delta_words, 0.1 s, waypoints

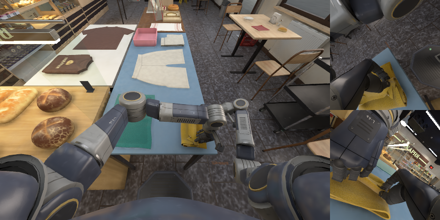R 184 576 340, -50 87 0, -86 -50 9, 0, tips 18 36 124, 22 52 126, 7 51 126, -13 47 122, -28 49 110. L 177 575 209, -50 87 1, -86 -50 -7, 0, tips 15 -38 125, 22 -51 126, 5 -54 126, -13 -49 122, -28 -49 109. Base. Head 0 54. Camera 615, 0 81 58, 100 0 0

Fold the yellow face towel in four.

R left 2 up 4 away 2 tipright 6 open 67t497466500i500538499m497536500r500539501l499538501 L left 2 up 4 ccw 1 tipright 6 open 67t500535499i500461499m499465499r499460500l500465501 B500500500 E498500
